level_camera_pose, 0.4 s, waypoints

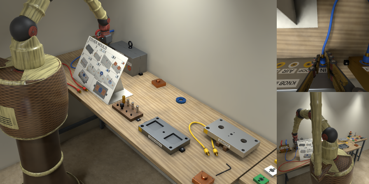R -201 990 2082, 5 100 5, -65 0 76, 18. Base. Camera 1058, 1 53 85, 100 -2 0
R450748770505600505435500576018 B500500500

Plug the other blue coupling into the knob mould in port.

R449747770505600505435500576030
